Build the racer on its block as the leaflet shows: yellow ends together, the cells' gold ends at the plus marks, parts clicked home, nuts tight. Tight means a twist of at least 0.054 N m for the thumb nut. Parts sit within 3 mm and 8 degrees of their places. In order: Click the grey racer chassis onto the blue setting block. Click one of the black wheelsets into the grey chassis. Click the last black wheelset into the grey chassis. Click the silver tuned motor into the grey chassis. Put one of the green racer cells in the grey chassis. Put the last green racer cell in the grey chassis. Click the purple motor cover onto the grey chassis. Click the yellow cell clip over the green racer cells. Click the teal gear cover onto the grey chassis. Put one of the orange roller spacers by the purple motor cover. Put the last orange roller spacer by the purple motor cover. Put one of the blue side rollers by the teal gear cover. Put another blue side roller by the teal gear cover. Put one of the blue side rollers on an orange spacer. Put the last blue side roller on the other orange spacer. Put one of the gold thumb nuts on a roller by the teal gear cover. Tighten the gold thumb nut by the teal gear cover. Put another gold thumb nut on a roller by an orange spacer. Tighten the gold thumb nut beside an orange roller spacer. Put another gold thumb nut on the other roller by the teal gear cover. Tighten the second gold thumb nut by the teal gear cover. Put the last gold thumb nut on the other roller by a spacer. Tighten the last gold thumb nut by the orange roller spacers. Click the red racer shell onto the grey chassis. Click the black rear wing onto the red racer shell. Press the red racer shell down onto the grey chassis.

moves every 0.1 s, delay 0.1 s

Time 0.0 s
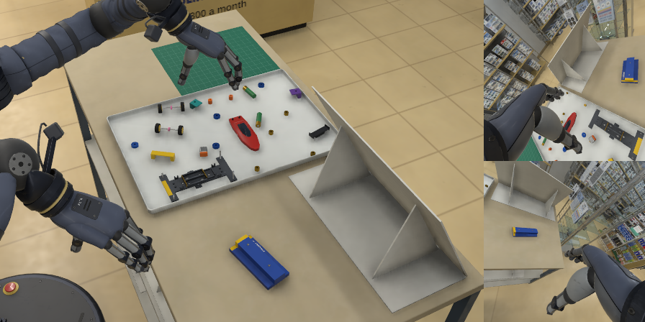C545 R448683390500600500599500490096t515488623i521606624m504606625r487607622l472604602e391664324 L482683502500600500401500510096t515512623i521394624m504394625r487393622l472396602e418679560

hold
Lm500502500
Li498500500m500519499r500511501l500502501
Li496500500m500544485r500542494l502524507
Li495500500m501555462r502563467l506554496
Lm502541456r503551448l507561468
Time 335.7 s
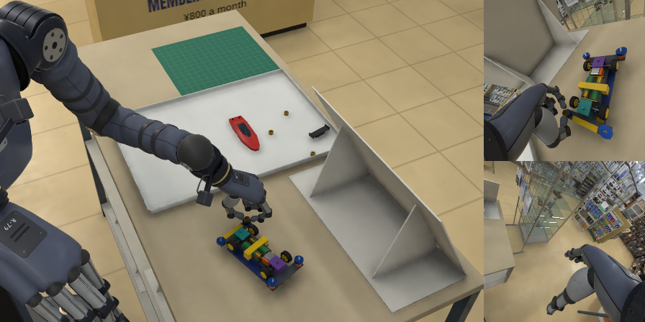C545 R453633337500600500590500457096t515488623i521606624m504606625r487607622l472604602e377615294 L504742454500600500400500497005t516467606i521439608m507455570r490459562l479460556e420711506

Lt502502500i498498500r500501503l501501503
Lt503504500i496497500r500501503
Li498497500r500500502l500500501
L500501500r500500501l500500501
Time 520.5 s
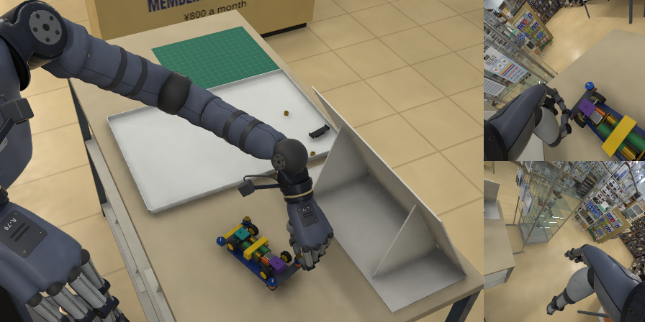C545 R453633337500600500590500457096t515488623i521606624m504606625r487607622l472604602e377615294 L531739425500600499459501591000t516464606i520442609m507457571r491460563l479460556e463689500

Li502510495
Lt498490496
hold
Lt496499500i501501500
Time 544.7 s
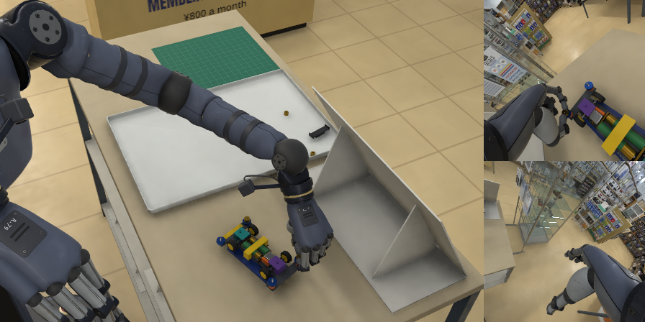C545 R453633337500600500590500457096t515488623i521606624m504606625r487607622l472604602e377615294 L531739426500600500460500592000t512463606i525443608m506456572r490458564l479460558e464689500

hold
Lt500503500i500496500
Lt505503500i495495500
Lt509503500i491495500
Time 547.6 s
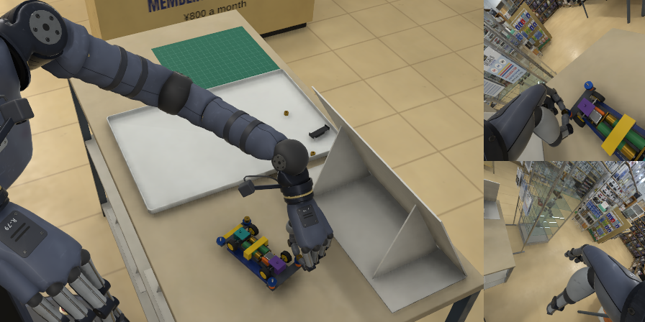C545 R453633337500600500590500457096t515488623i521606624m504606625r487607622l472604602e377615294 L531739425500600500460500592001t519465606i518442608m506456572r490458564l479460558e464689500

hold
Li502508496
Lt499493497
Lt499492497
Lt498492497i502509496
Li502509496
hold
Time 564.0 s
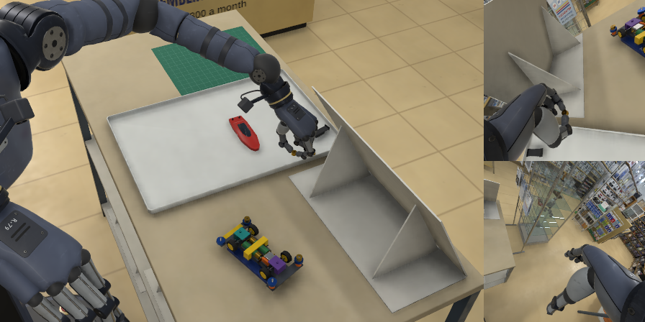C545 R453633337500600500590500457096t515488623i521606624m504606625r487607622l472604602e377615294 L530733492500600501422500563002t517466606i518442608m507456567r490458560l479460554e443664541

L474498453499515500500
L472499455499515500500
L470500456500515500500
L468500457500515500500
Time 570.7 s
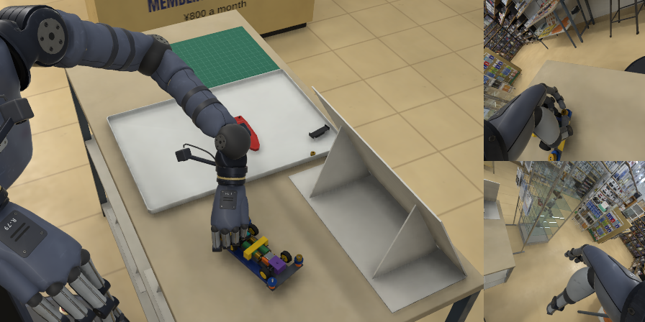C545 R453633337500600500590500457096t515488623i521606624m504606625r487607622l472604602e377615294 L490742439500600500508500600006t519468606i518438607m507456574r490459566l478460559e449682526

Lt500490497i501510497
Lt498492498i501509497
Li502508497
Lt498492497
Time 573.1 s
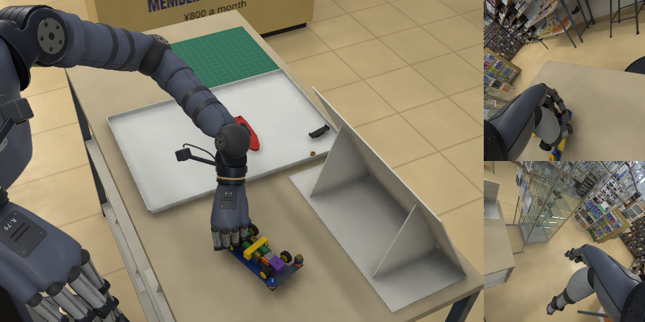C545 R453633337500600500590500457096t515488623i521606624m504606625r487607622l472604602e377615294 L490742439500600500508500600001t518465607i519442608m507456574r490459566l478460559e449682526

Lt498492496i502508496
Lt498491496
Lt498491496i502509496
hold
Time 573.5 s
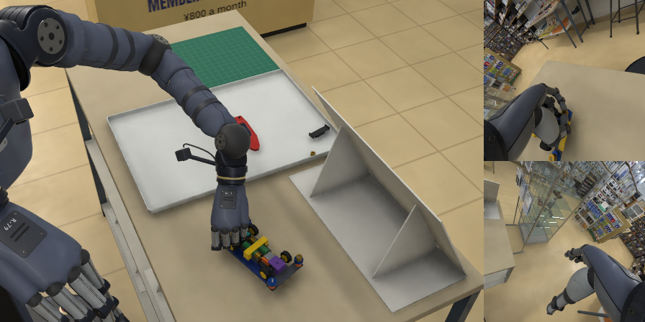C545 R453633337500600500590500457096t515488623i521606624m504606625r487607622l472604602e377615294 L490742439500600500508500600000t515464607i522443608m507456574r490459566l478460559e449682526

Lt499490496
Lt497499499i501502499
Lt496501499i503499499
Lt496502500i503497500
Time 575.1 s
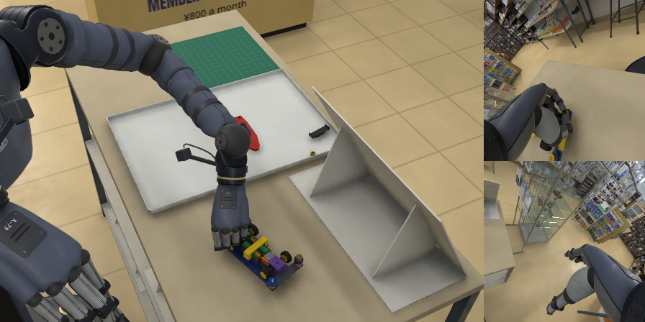C545 R453633337500600500590500457096t515488623i521606624m504606625r487607622l472604602e377615294 L490742439500600500508500600001t518465606i519442608m507456574r490459566l478460559e449682526

Lt498491497
Lt498491496i502509496
hold
Lt499490496
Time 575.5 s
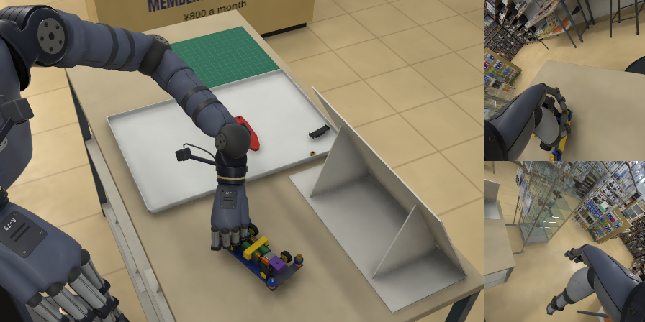C545 R453633337500600500590500457096t515488623i521606624m504606625r487607622l472604602e377615294 L490742439500600500508500600000t515464607i522442608m507456574r490459566l478460559e449682526

Li498509496
Lt497500500i502500500
Lt497503500i504497500
hold
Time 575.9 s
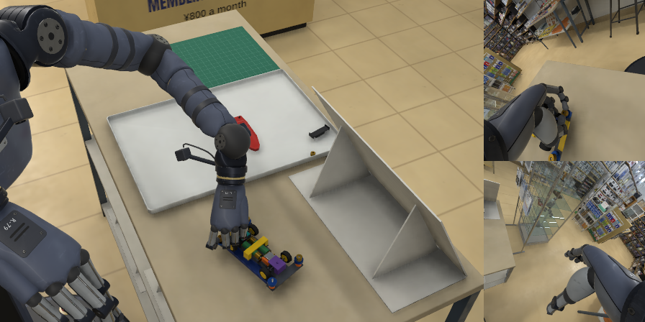C545 R453633337500600500590500457096t515488623i521606624m504606625r487607622l472604602e377615294 L490742439500600500508500600000t510463606i526444608m507456574r490459566l478460559e449682526

Lt502503500i499496500
Lt507503500i493496500
Lt510503500i490496500
Lt509502500i492499500
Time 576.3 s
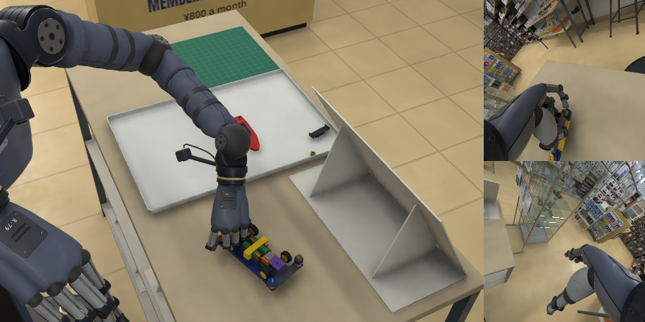C545 R453633337500600500590500457096t515488623i521606624m504606625r487607622l472604602e377615294 L490742439500600500508500600005t513467606i524439608m507456574r490459566l478460559e449682526

Lt505498499i496503499
Lt502494498i500508497
Lt500490497i501510496
Lt499492498i502509497
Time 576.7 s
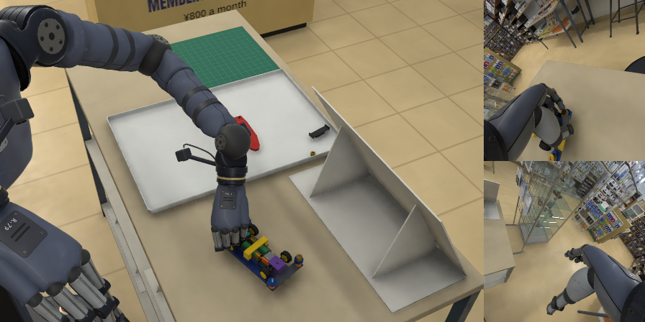C545 R453633337500600500590500457096t515488623i521606624m504606625r487607622l472604602e377615294 L490742439500600500508500600002t520466605i518442607m507456574r490459566l478460559e449682526

Lt498493498
Lt498492497
Lt498492496i502508496
hold
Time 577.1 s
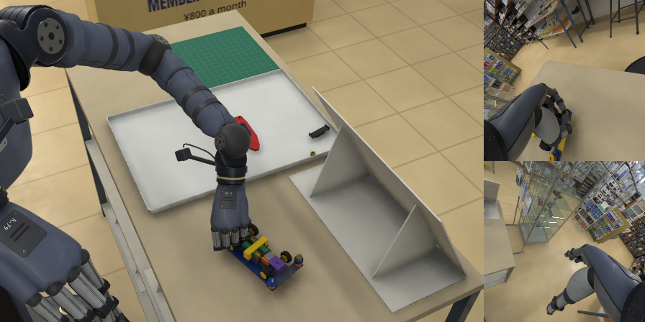C545 R453633337500600500590500457096t515488623i521606624m504606625r487607622l472604602e377615294 L490742439500600500508500600001t517465607i519442608m507456574r490459566l478460559e449682526

Lt498491496i502508496
Li501509496
Lt499491497
Lt500490497i499509496
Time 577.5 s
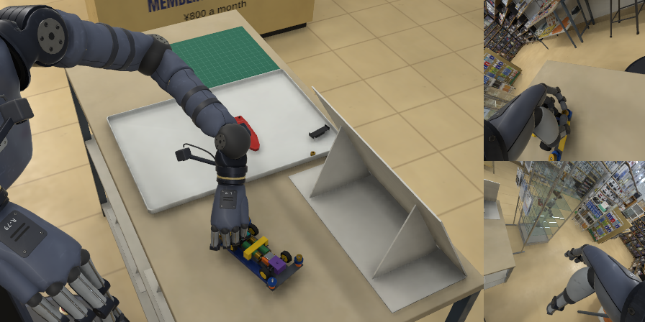C545 R453633337500600500590500457096t515488623i521606624m504606625r487607622l472604602e377615294 L490742439500600500508500600000t514464606i524443608m507456574r490459566l478460559e449682526

Lt497499500i502502500
Lt496501499i504499499
Lt496502499i504498499
Lt500503499i501496499
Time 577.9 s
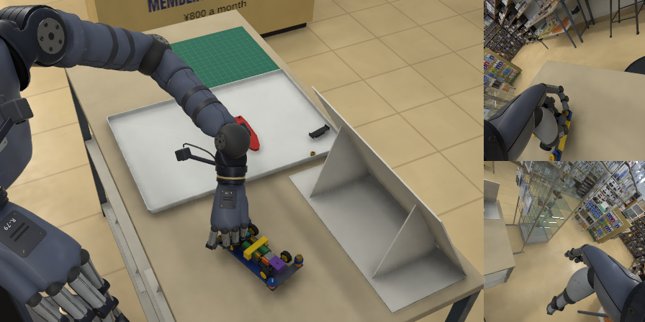C545 R453633337500600500590500457096t515488623i521606624m504606625r487607622l472604602e377615294 L490742439500600500508500600000t510464606i527443608m507456574r490459566l478460559e449682526

Lt505503500i496495500
Lt509503500i491496500
Lt510502500i491498500
Lt506500500i494501500
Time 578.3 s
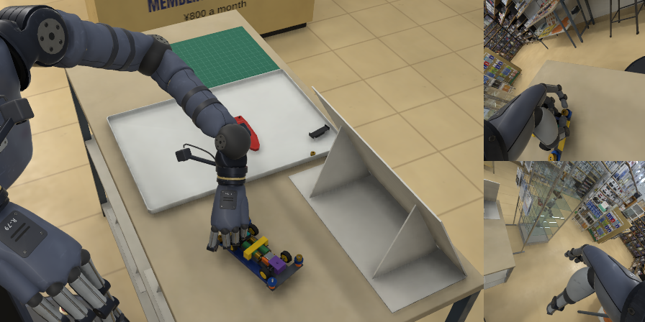C545 R453633337500600500590500457096t515488623i521606624m504606625r487607622l472604602e377615294 L490742439500600500508500600005t514467606i524438608m507456574r490459566l478460559e449682526

Lt502496499i498506499
Lt500492498i501510497
Lt499491498i502510497
Lt499493498
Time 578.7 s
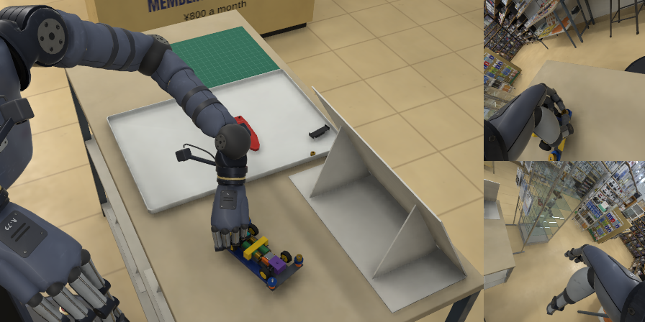C545 R453633337500600500590500457096t515488623i521606624m504606625r487607622l472604602e377615294 L490742439500600500508500600001t519465606i519442607m507456574r490459566l478460559e449682526

Lt498493497
Lt498492496
Li502508496
Lt498492497
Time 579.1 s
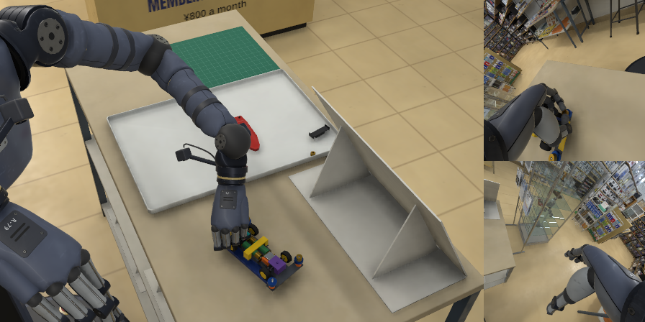C545 R453633337500600500590500457096t515488623i521606624m504606625r487607622l472604602e377615294 L490742439500600500508500600001t517465606i519442608m507456574r490459566l478460559e449682526

Lt498491497i502509496
Li501509496
Lt499490497
Lt497498500i502502499
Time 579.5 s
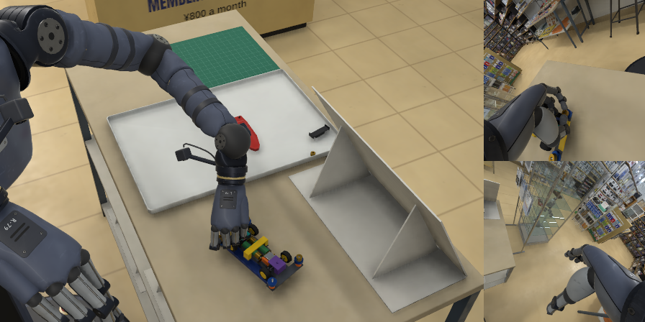C545 R453633337500600500590500457096t515488623i521606624m504606625r487607622l472604602e377615294 L490742439500600500508500600000t513464607i524443608m507456574r490459566l478460559e449682526

Lt497501500i503500499
Lt496503499i503498499
Lt498503499i502497499
Lt503503500i498496500
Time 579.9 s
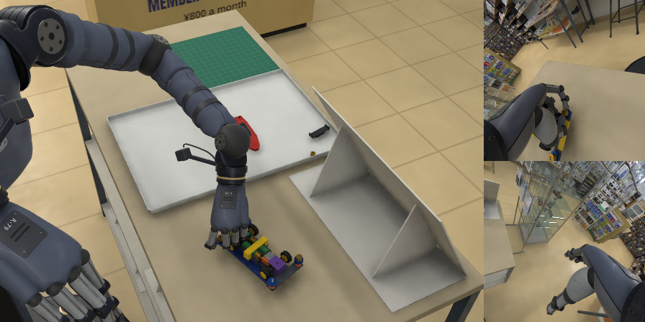C545 R453633337500600500590500457096t515488623i521606624m504606625r487607622l472604602e377615294 L490742439500600500508500600001t509465606i528443607m507456574r490459566l478460559e449682526

Lt508503500i493496500
Lt511502500i491497500
Li493499500
Lt504497499i497504499
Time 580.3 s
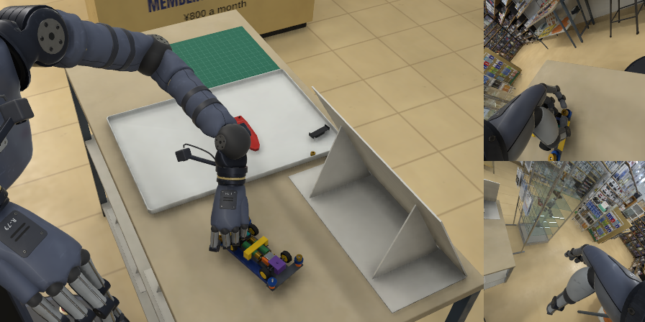C545 R453633337500600500590500457096t515488623i521606624m504606625r487607622l472604602e377615294 L490742439500600500508500600006t518468606i520438607m507456574r490459566l478460559e449682526

Lt501493498i500508498
Lt500491497i501510497
Lt498492498
Li501508497
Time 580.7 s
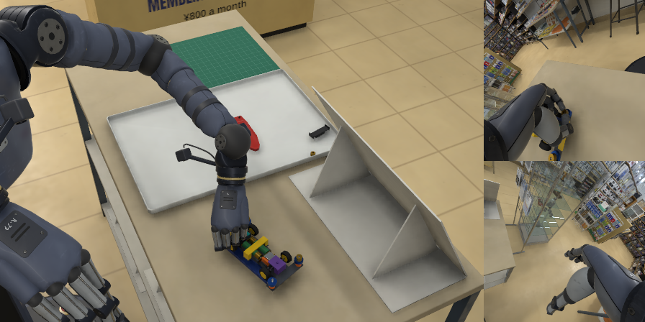C545 R453633337500600500590500457096t515488623i521606624m504606625r487607622l472604602e377615294 L490742439500600500508500600001t519465606i518442607m507456574r490459566l478460559e449682526

Li502508496
Lt498492496i503508496
Lt498492496
Lt498491496
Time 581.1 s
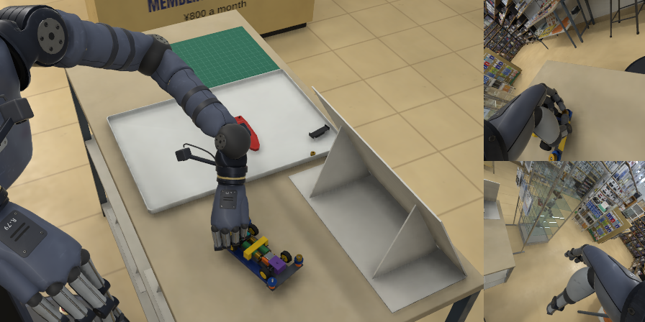C545 R453633337500600500590500457096t515488623i521606624m504606625r487607622l472604602e377615294 L490742439500600500508500600001t517465606i520442608m507456574r490459566l478460559e449682526

Lt499491496i501509496
Lt499490496
Li500509496
Lt498500500i503501500
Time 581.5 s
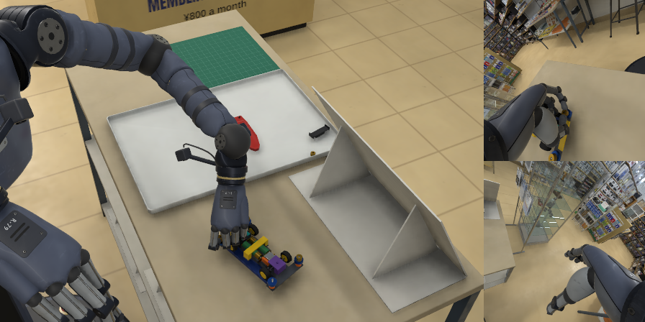C545 R453633337500600500590500457096t515488623i521606624m504606625r487607622l472604602e377615294 L490742439500600500508500600000t512463606i525444608m507456574r490459566l478460559e449682526

L500501500t496503500i503498500
Lt497503500i503497500
Lt501503500i500496500
Lt507503500i495496500
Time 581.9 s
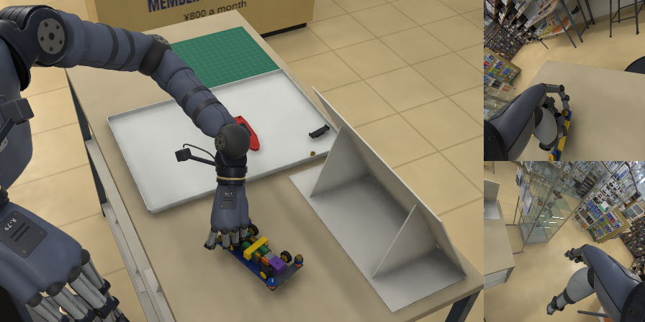C545 R453633337500600500590500457096t515488623i521606624m504606625r487607622l472604602e377615294 L490742439500600500508500600001t508465606i528442608m507456574r490459566l478460559e449682526

Lt510503500i491496500
Lt509502500i491498500
Lt505499499i495502499
Lt502495499i499507498
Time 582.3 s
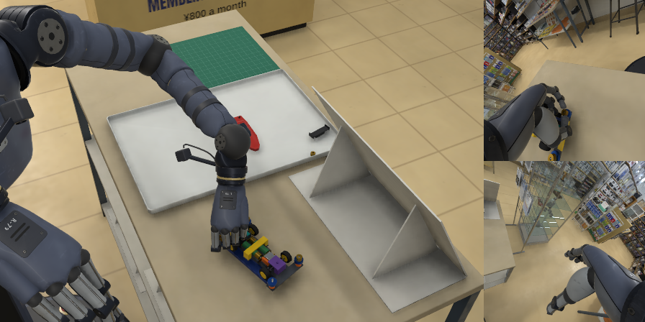C545 R453633337500600500590500457096t515488623i521606624m504606625r487607622l472604602e377615294 L490742439500600500508500600006t519468606i519438608m507456574r490459566l478460559e449682526

Lt500491498i501510497
Lt499492498i502509497
Lt498493497
hold
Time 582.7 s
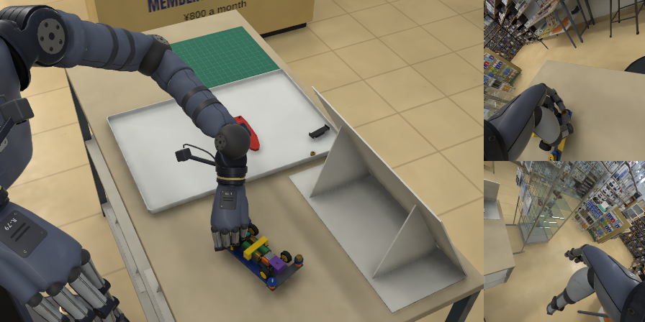C545 R453633337500600500590500457096t515488623i521606624m504606625r487607622l472604602e377615294 L490742439500600500508500600001t519465606i519442608m507456574r490459566l478460559e449682526

Lt498492496i501508496
Lt498492497i501508496
Lt498491497i502508496
hold
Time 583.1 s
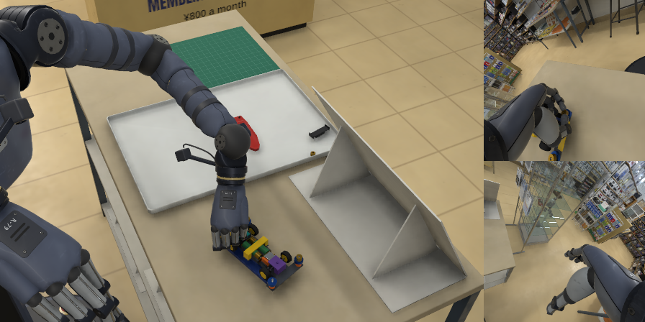C545 R453633337500600500590500457096t515488623i521606624m504606625r487607622l472604602e377615294 L490742439500600500508500600001t516465606i520442608m507456574r490459566l478460559e449682526

Lt499490496i501509496
Li500509496
Lt497498500i503502500
Lt496501500i503500500
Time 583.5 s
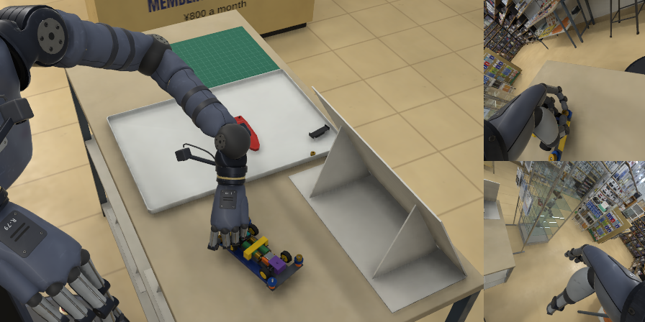C545 R453633337500600500590500457096t515488623i521606624m504606625r487607622l472604602e377615294 L490742439500600500508500600000t512464606i526444608m507456574r490459566l478460559e449682526

Lt496502500i503497500
Lt499503500i501496500
Lt504503500i497495500
Lt509503500i492496500
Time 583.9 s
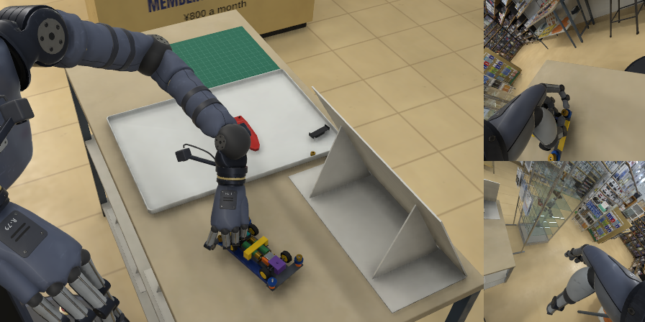C545 R453633337500600500590500457096t515488623i521606624m504606625r487607622l472604602e377615294 L490742439500600500508500600002t509465606i528441608m507456574r490459566l478460559e449682526

Lt510503500i490497500
Lt507500499i493500499
Lt503497498i498505498
Lt501492497i501510497
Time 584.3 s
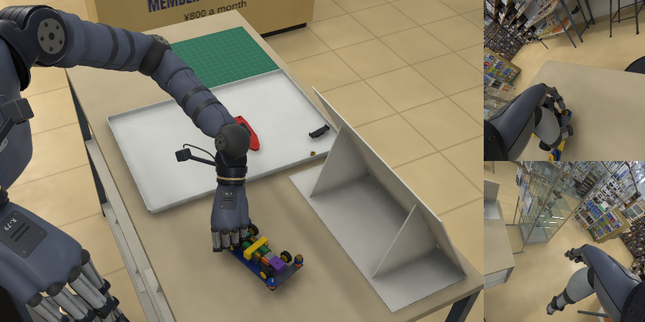C545 R453633337500600500590500457096t515488623i521606624m504606625r487607622l472604602e377615294 L490742439500600500508500600006t519468606i518438607m507456574r490459566l478460559e449682526

Lt500491497i501511497
Lt498493498
Lt498492498i502508497
Lt498492497
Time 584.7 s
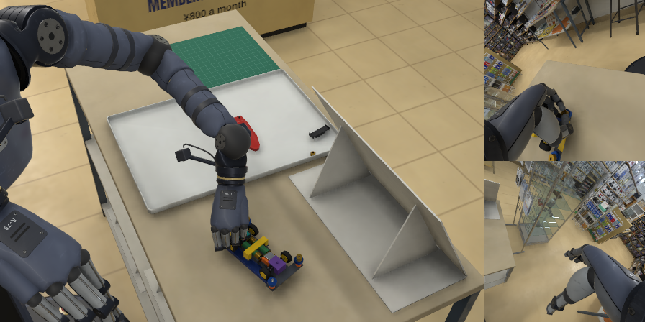C545 R453633337500600500590500457096t515488623i521606624m504606625r487607622l472604602e377615294 L490742439500600500508500600001t519465606i518442608m507456574r490459566l478460559e449682526

Lt498492497i503508496
Lt498492496
Lt498491496i502509496
Lt498490496
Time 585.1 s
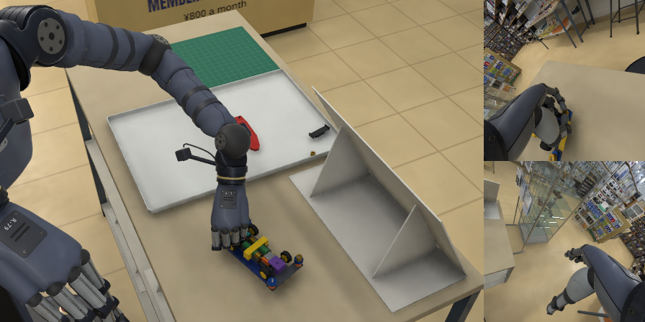C545 R453633337500600500590500457096t515488623i521606624m504606625r487607622l472604602e377615294 L490742439500600500508500600001t516465606i522442608m507456574r490459566l478460559e449682526

Li500509496
hold
Lt497500500i502500500
Lt496503500i503497500
